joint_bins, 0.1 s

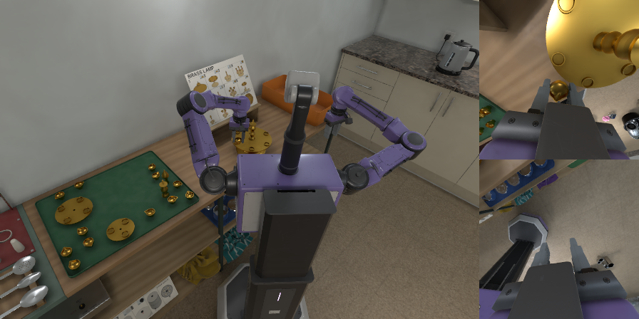R joints 118 68 79 109 -31 -125 61, 456 -308 1029, 0 0 -100, 42 -91 0, 42. L joints 130 20 41 91 -28 -75 58, 534 133 934, 0 1 -100, -12 -99 -1, 36. Torso joints 697. Base. Camera -620 221 1832, 74 -6 -67, -5 -100 4

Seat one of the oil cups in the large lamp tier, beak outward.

128 128 128 128 128 128 128 114 126 122 130 125 130 129 132 0 128 128 128 128
